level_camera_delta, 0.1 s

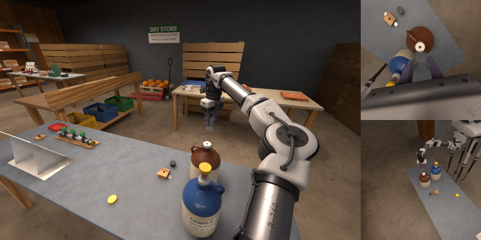R 145 318 575, 1 100 1, 78 -1 62, 37. Base. Camera 727, 0 47 88, 100 0 0

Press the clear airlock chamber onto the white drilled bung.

R498534500500500500463 B500500500
